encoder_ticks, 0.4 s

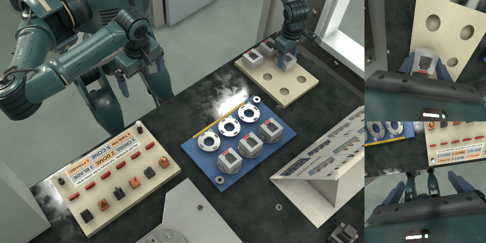R joints 106 40 -83 123 -70 98 -94, 333 -117 256, 0 0 -100, 0 -100 0, 110. L joints 86 69 -101 95 85 -71 23, 466 399 46, 9 0 -100, -8 -100 0, 51. Torso joints 419. Base. Camera 904 -463 1085, -41 34 -85, 67 74 -2
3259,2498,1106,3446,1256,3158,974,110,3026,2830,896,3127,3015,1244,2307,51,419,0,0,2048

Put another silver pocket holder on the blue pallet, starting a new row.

3259,2498,1106,3446,1256,3158,973,110,3072,2834,932,3158,3034,1164,2327,41,419,0,0,2048
